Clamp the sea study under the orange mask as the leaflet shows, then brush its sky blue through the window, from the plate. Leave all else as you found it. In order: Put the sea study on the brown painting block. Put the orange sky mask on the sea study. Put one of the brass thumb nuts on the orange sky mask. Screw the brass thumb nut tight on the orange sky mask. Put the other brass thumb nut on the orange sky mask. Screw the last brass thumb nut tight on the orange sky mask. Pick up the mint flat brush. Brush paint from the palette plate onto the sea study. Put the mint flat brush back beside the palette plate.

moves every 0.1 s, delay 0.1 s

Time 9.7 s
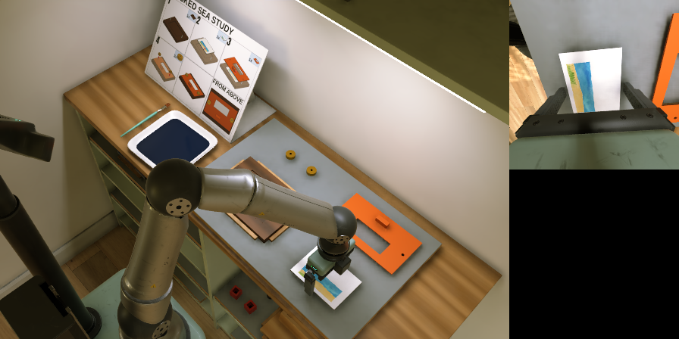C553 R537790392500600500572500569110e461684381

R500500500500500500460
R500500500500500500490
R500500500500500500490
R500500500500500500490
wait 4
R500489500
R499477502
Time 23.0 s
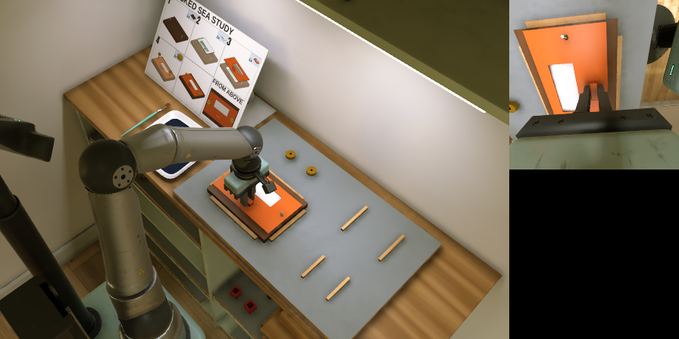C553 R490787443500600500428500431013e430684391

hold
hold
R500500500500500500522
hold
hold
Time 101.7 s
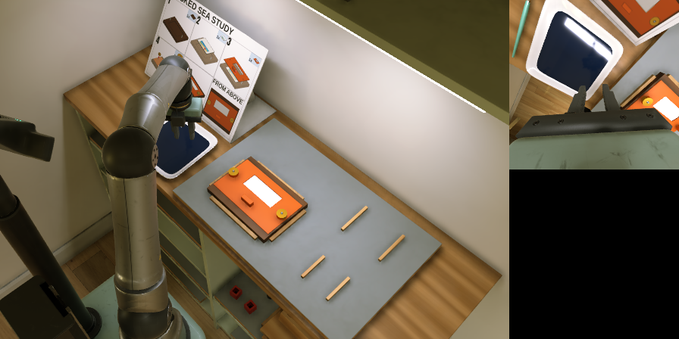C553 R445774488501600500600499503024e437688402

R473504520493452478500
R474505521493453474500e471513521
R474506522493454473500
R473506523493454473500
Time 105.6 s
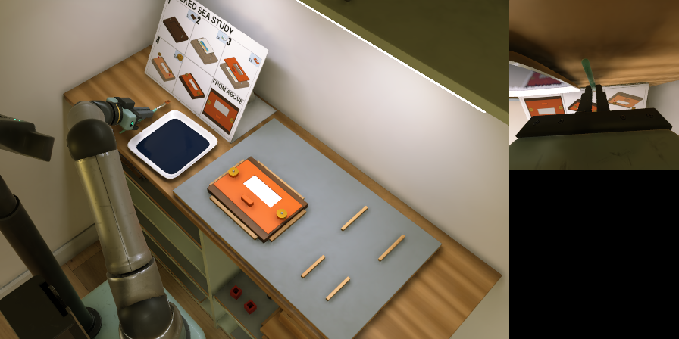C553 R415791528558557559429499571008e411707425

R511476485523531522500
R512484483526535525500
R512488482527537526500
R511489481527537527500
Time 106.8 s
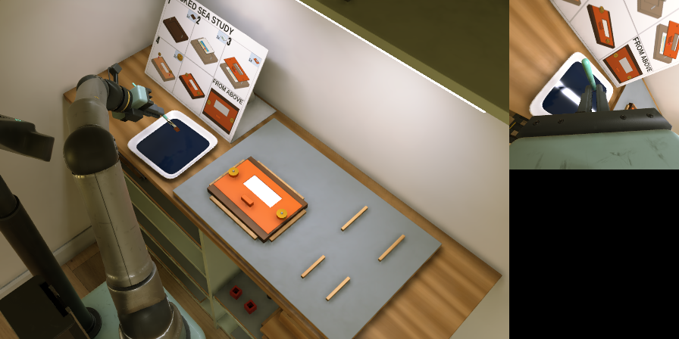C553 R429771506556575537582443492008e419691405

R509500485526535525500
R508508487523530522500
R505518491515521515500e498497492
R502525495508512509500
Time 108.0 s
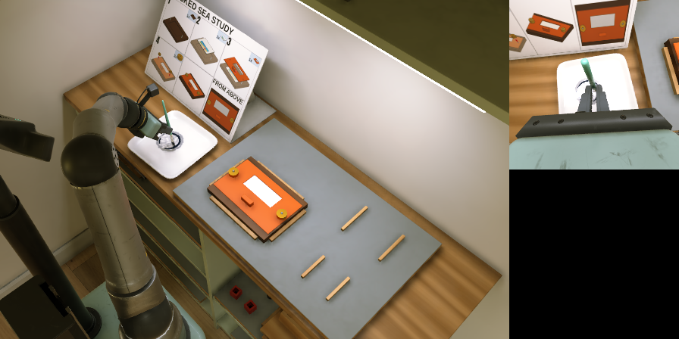C553 R434779498544579542569500427008e420687397

hold
hold
hold
R501492499
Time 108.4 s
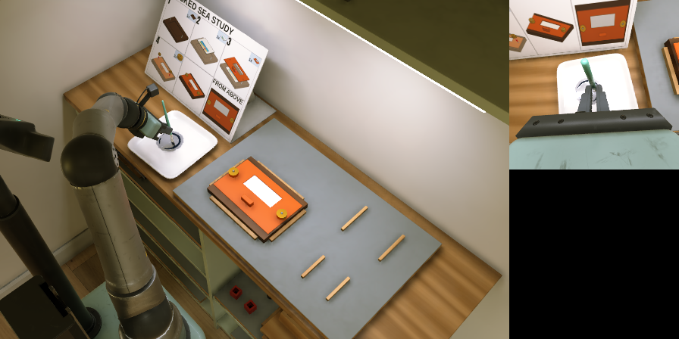C553 R434779498544579542569500427008e420687397

R504480497
R512466491
R521460484
R534468474
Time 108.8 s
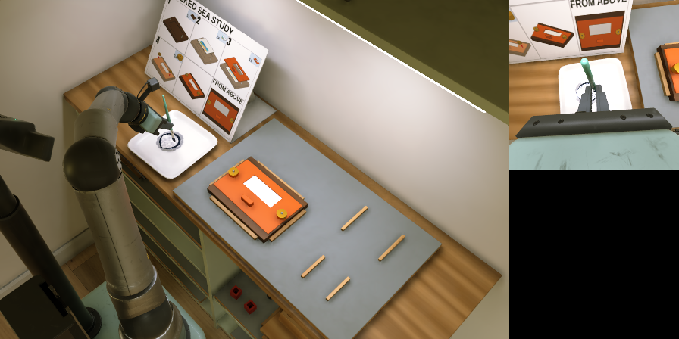C553 R436770497544580542569500427008e424684392

R543482466
R549492462
R550497461
R550500461
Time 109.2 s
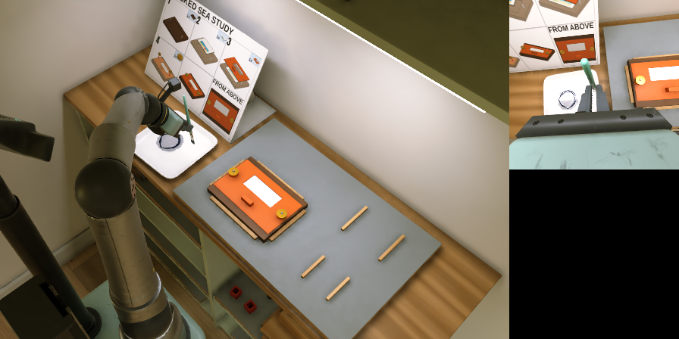C553 R453761483544579542569500427008e433680375

R548500462
R548500462
R546501464
R536506472e509502478
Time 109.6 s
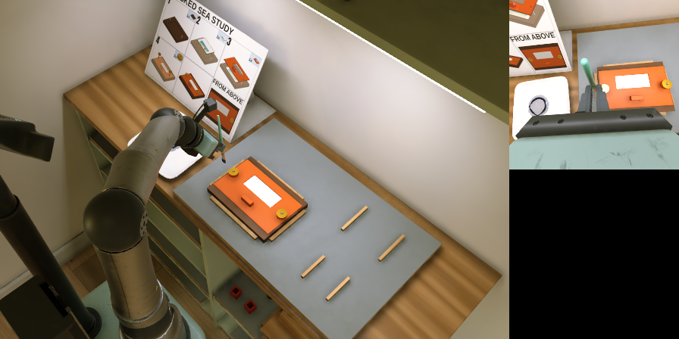C553 R475761466544580542569500427008e440679359

R525512480
R513518490
R505521496
R501516499
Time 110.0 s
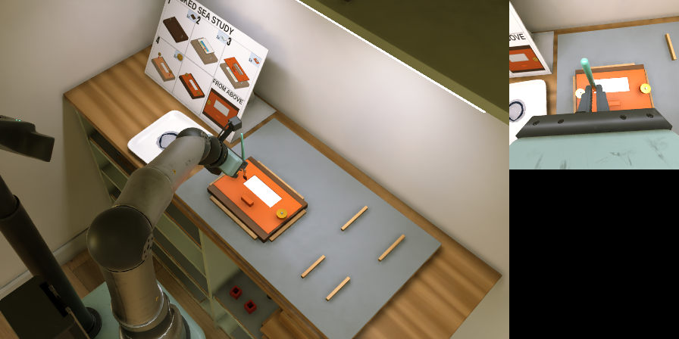C553 R487767457544580542569500427008e442679355

R500508499
hold
hold
hold
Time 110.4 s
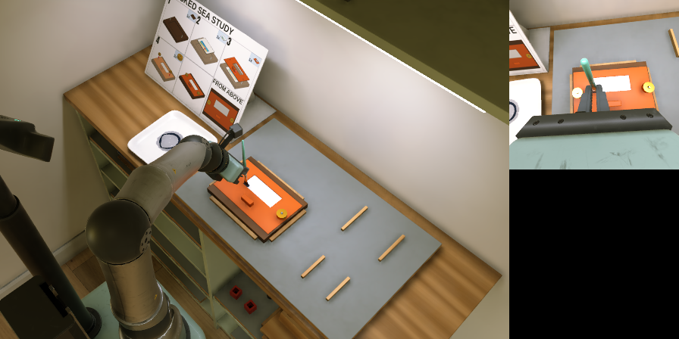C553 R487770457544579542569500427008e441679356

hold
hold
R503501498
R506501494
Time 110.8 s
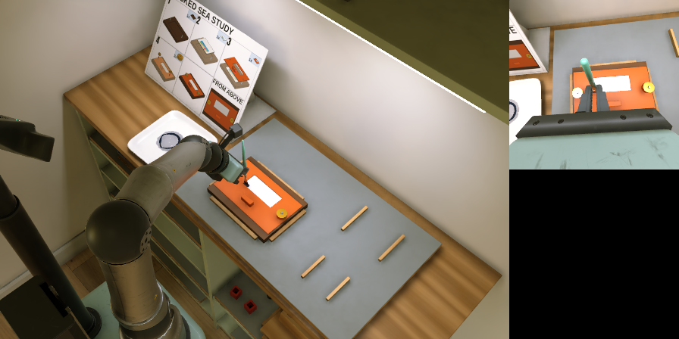C553 R487770457544579542569500427008e441679356

R509501490
R510501489
R512501487
R513501486
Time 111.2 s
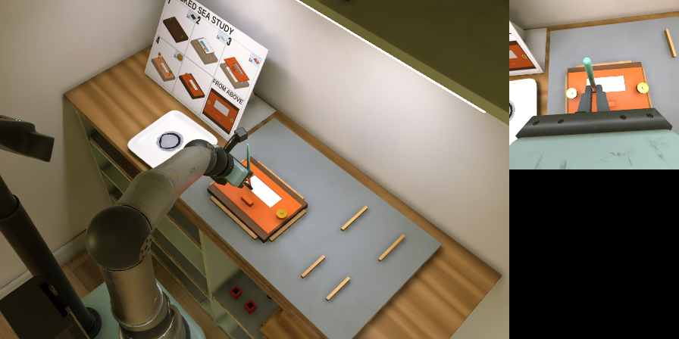C553 R491770453544579542569501427008e442679353

R514501485
R514501485
R514501485
R514501486
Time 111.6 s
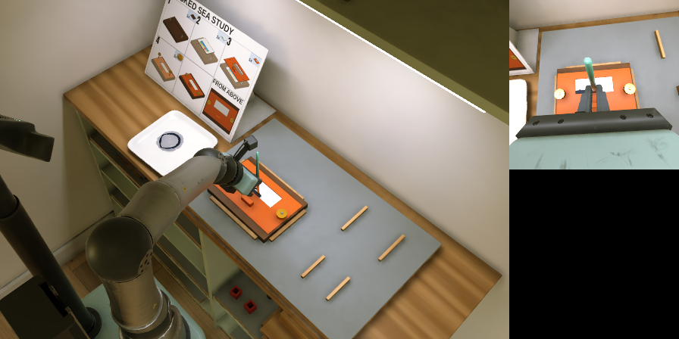C553 R496770447544579542569501427008e443680348

R513501487e505502491
R511501489
R509501491
R507499492
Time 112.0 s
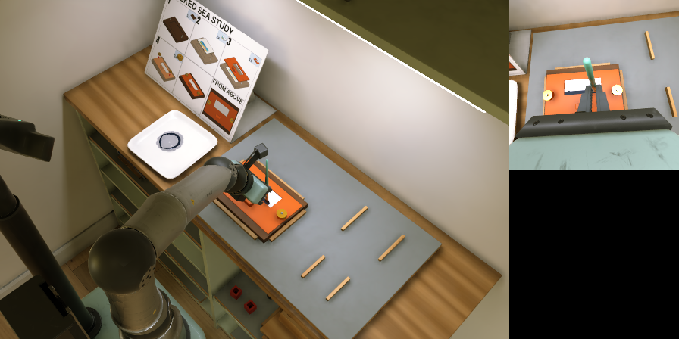C553 R502770441544579542569501427008e444681343

R504490495
R498479502
R482478516
R466484530
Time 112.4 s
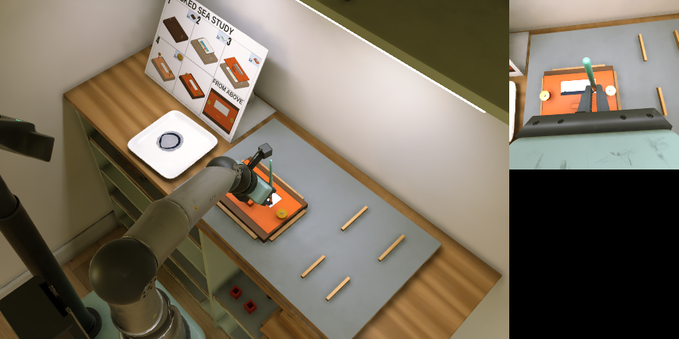C553 R503766440544580542569500427008e445682339

R456493539e495494526
R451500543e494494534
R449503545e491494539
R448504544
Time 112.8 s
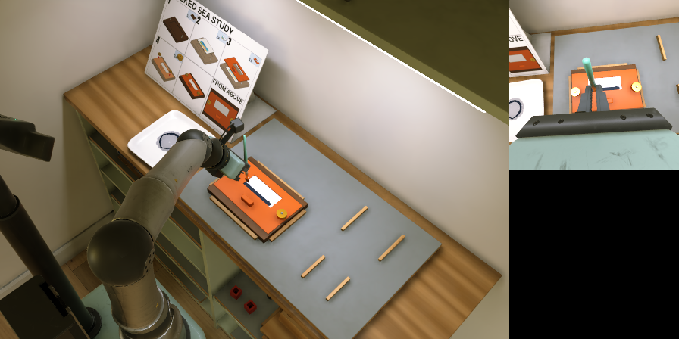C553 R485762455544580541568500427008e443680349

R449504544
R449504544
R449504544
R449504544
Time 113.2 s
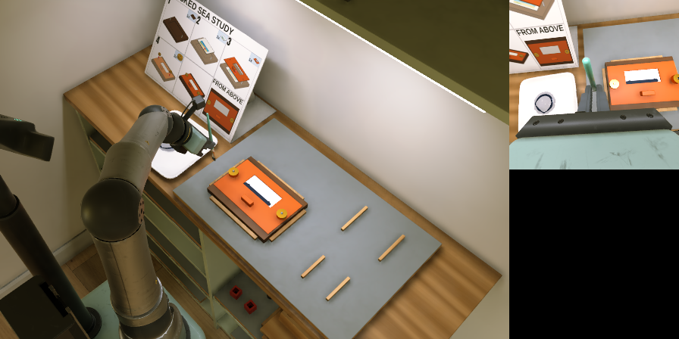C553 R463763474544580541568500427008e436679368

R450504544
R452505542
R460513534
R471523525e479513530
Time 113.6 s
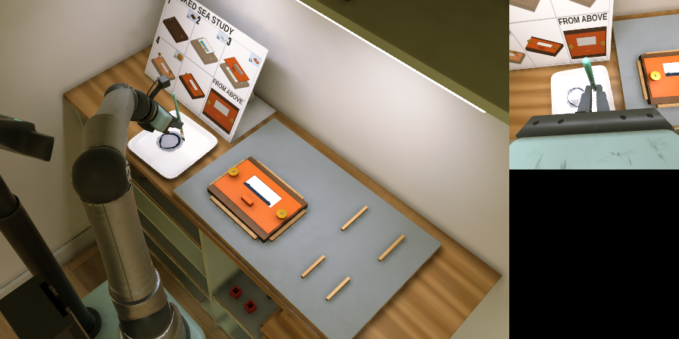C553 R440765493544580541568500427008e427682387

R484529515
R493528506
R499519501
R499510500
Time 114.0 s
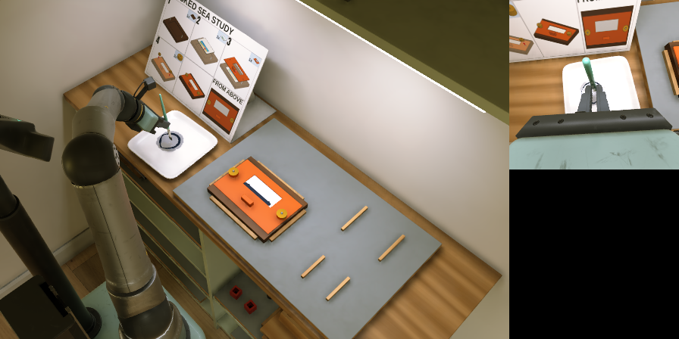C553 R432777501544580541568500427008e420687398

hold
hold
hold
hold
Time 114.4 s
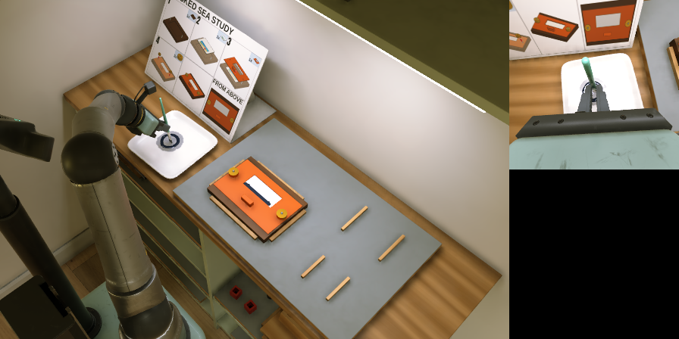C553 R432779501544579542569500427008e420688399

R502491498
R505479496
R514465490
R523460483
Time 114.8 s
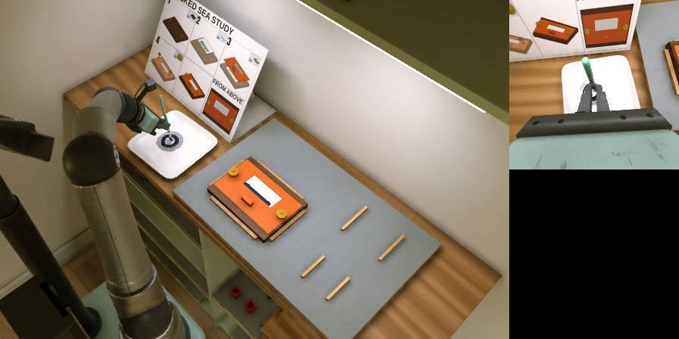C553 R433774500544579542569500427008e421686396

R536468474
R546483466
R551493462
R551498461
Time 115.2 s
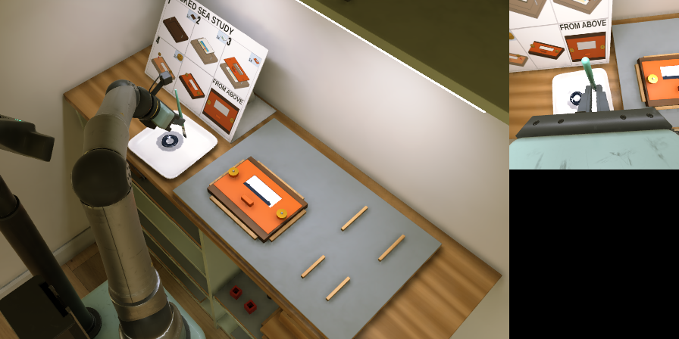C553 R447761489544580542569500427008e430681381

R551500462
R551500462
R551500462
R548501463
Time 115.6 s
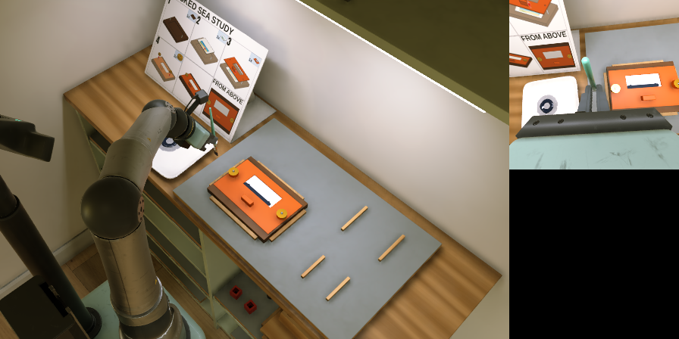C553 R473761470544580542569500427008e439679361

R539505470
R528511479
R515518489
R505522496
